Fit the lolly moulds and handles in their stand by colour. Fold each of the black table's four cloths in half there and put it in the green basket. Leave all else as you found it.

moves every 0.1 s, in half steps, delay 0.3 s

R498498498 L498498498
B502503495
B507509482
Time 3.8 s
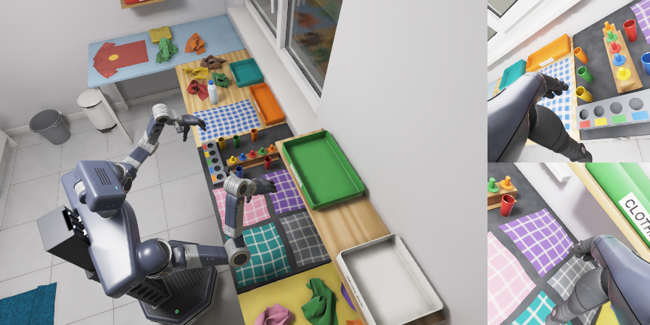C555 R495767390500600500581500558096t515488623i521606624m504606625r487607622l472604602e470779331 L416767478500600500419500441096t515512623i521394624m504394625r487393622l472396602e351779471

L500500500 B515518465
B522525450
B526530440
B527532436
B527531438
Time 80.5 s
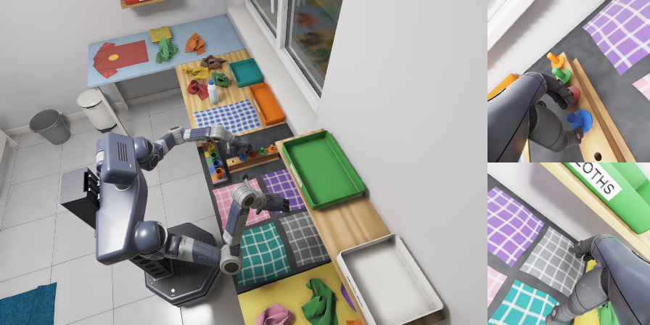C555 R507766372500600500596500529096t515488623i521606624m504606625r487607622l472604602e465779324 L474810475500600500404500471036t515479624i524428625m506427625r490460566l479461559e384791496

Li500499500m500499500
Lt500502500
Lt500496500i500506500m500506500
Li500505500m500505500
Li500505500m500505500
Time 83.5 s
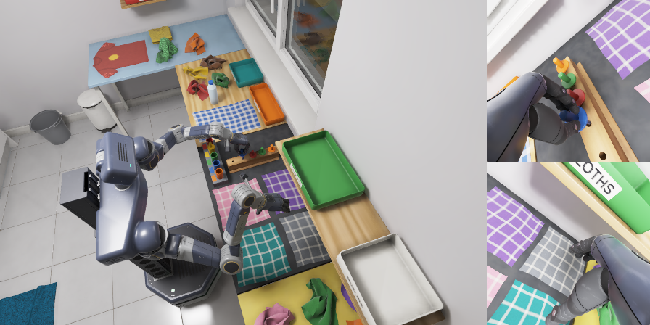C555 R507766372500600500596500529096t515488623i521606624m504606625r487607622l472604602e465779324 L474802474500600500404500471008t516467624i524445625m507442625r490459558l478459553e386788497

L431468475e476496509
L414490470e462514508
L408500468t500492497r500499499l500499499e454518508
L410504468t500491497m499505498e443492517
L412504468i499504499r500499498e433468525
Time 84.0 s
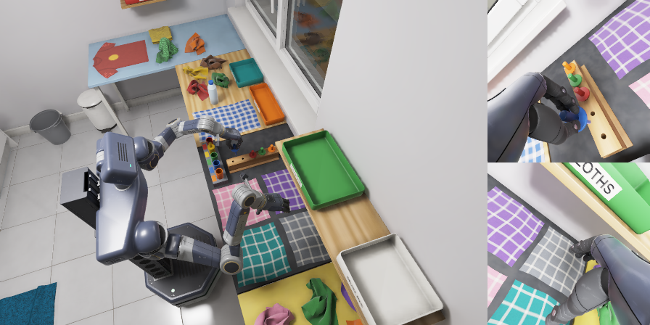C555 R507766372500600500596500529096t515488623i521606624m504606625r487607622l472604602e465779324 L463788470500600501404501471008t516467624i524445625m507442625r490459558l478459553e386780501

L427504474r500499499e441468521
L447504481l500500499e455472514
L467502488e470476509
Le488488505
Lt500493498i499503499m500504499
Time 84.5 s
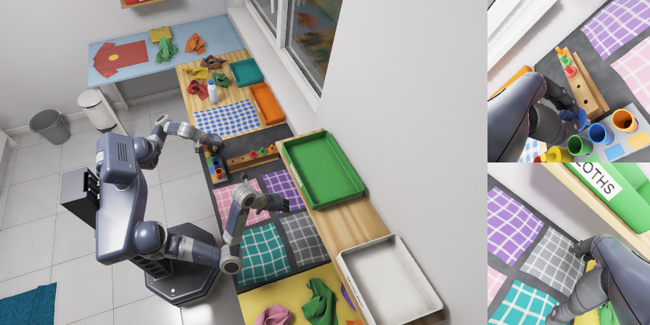C555 R507766372500600500596500529096t515488623i521606624m504606625r487607622l472604602e465779324 L441789463501600501404501471007t516466624i524446625m506442625r490457556l478458552e370777505

Lt500494499i499502499
Ll501500501
L498508498t500494498r500500501
L498526498498500500500
L498542500
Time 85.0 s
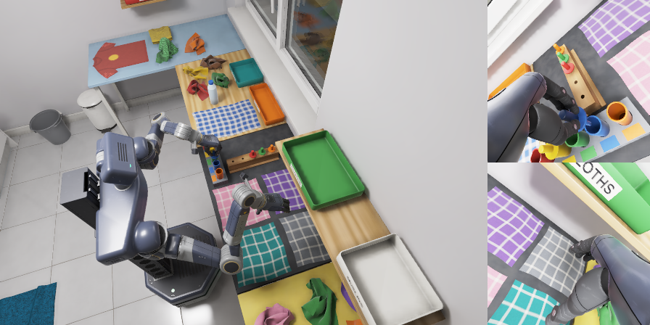C555 R507766372500600500596500529096t515488623i521606624m504606625r487607622l472604602e465779324 L439789462500600500404500471008t515467624i523445625m506442626r490457556l478459551e366774506

L498550500500500498500
L496548498e473532487
L496540498e477524489
L498530498t499493498i500503499e484518491
L500520498m500504498r500500499
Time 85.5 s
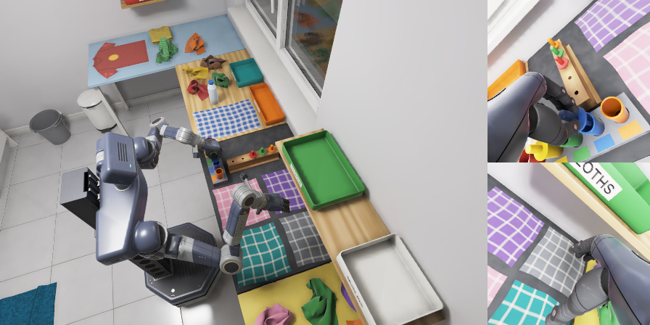C555 R507766372500600500596500529096t515488623i521606624m504606625r487607622l472604602e465779324 L438800462500600500404500471008t515467624i523445625m506442626r490457557l478459552e361783503

L498514498
L498510500
L498510498
L498510498
L498514498t500492498m500505498l500500499
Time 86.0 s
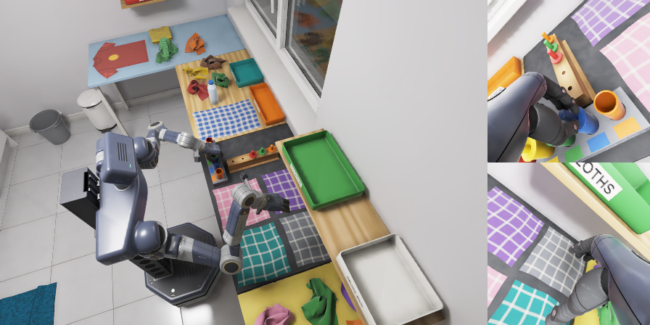C555 R507766372500600500596500529096t515488623i521606624m504606625r487607622l472604602e465779324 L438806462500600500404500471008t515466624i524446625m506442626r490457557l478459552e358786502

L498518500t500491498i499503499
L498520500t501491498i499504499
hold
hold
L498514500
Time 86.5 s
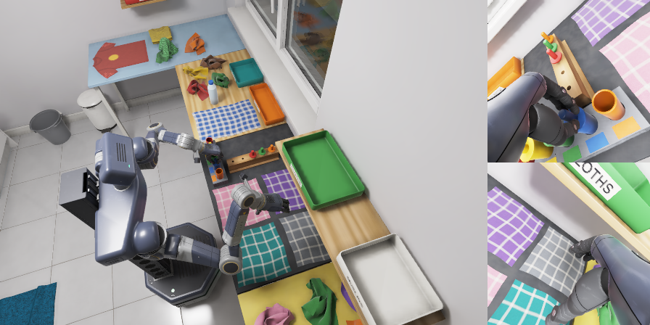C555 R507766371500600500596500529096t515488623i521606624m504606625r487607622l472604602e465779324 L438807462502600500404502471007t515466624i524446625m506442625r490457556l478459551e357787501

L498510500
L498504500
L498498500
L498494500
L498490498
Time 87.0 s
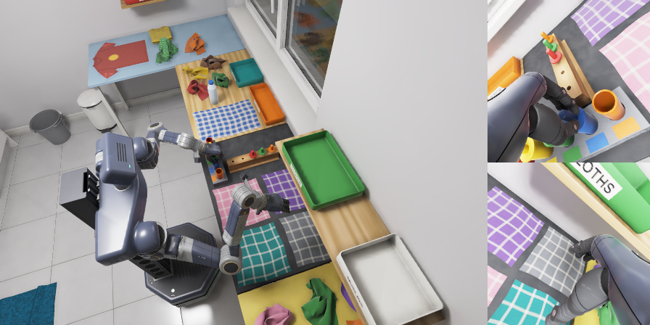C555 R507767372500600500596500529096t515488623i521606624m504606625r487607622l472604602e465779324 L438807462501600500404501471007t515466624i524447625m506442625r490457556l478459551e357787501

L498490498
Li499504498
hold
Lt500493498i499503499m500505498
Lt500495498i499502499m500504498
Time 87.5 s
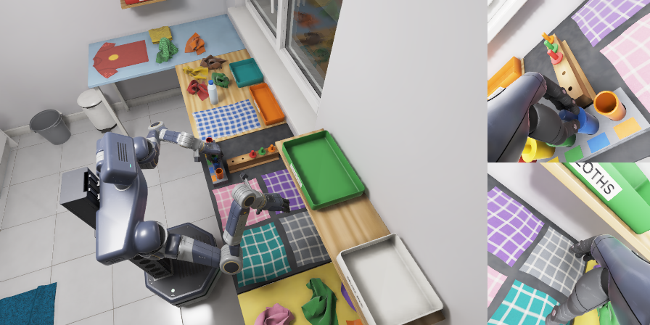C555 R507766372500600500596500529096t515488623i521606624m504606625r487607622l472604602e465779324 L438805462501600500404500471007t515466624i524446625m506442625r490457556l478459551e358786502

L498504498l500500501
L498508498r500500501
L498508498l501500501
L498508500
hold
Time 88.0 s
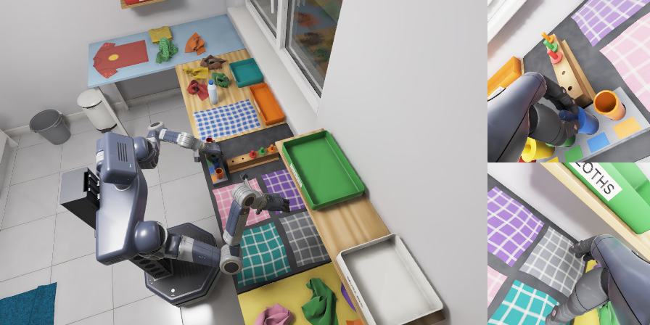C555 R507766372500600500596500529096t515488623i521606624m504606625r487607622l472604602e465779324 L438806462500600500404500471008t515467624i523446625m506442625r490457556l478459551e358786501

Lt500493498
Lt500492498i499503499r500500499
Lt500491498m500504499l500500499
Lt500493498m500503499
Lt500498500i500501500m500501500l500499500
Lt500501500i500499500m500499500r500500501l500500501
Lt500503500i500498500m500498500
Lt500504500i500496500m500497500
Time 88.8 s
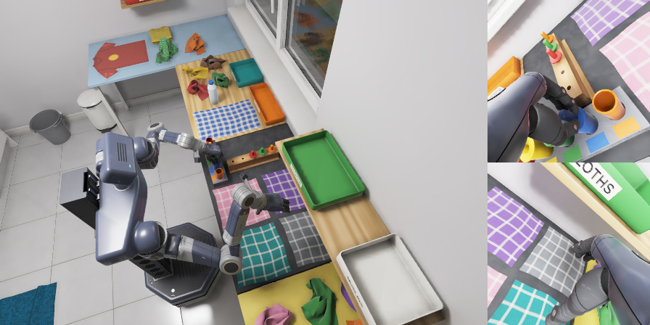C555 R507766372500600500596500529096t515488623i521606624m504606625r487607622l472604602e465779324 L438807462501600500404501471008t515467624i523446625m506442625r490457557l478458551e357787501

Lt500505500i500495500m500496500
Lt500514501i501482500m500487500r500502503l500500501
L498504498t500516501i501480500m500485500r500502504l501502505
Lt500516501i500480500m500486500r500500504l500501504
Lt500504500i500490500m501491500r500500504l500501502
Lt500496500i500501500m501498500l500500502
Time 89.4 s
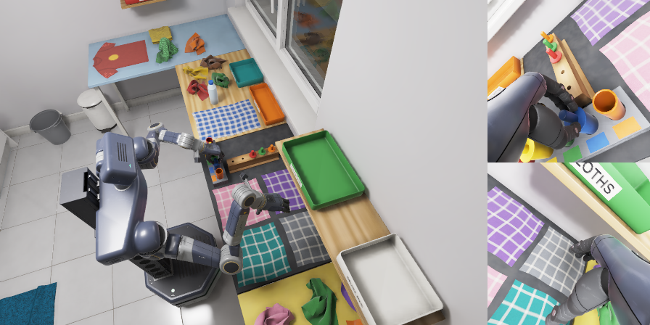C555 R507766372500600500596500529096t515488623i521606624m504606625r487607622l472604602e465779324 L438807462501600500404501471032t515478624i524431625m506431624r490459560l478459554e357787501

Li500506501m500503501
Lm500505501r500500502
Ll500500502
hold
L498496500i500501500m500501500r500501501
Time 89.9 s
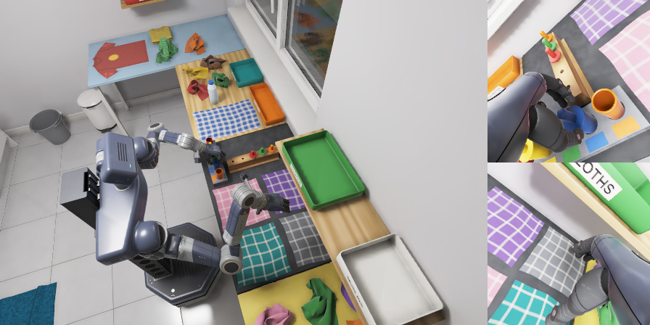C555 R507766372500600500596500529096t515488623i521606624m504606625r487607622l472604602e465779324 L438808462500600500404500471039t515480624i524426625m506425625r490459564l478460557e357788501

L498480500l501501501
L500462498e521472515
L502444498e531458520
L508438504
L539456512
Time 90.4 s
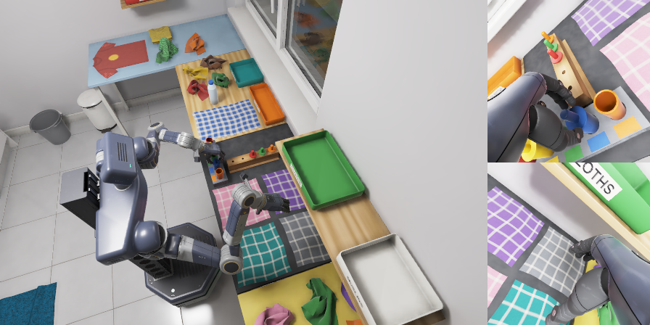C555 R507766372500600500596500529096t515488623i521606624m504606625r487607622l472604602e465779324 L438805462501600500404500471036t515479624i524428626m506428626r490460566l479461560e358787501

L569480521
L585496528
L588502530e552484497
L587506528e552484495
L588506530e552486493
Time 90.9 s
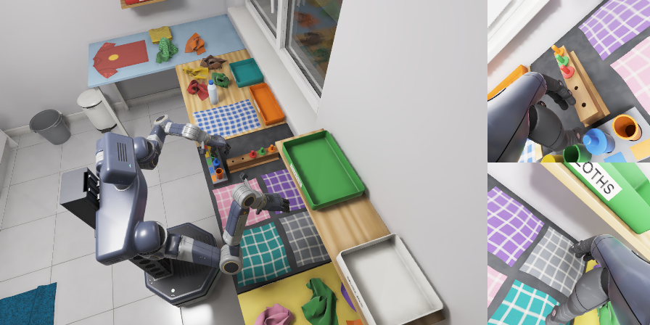C555 R507766372500600500596500529096t515488623i521606624m504606625r487607622l472604602e465779324 L449794466500600500404500471036t515479624i524428626m506428626r490460566l479461560e369778505

L588506530
L588508530
L585512528
L575518526
L549534518e529504487
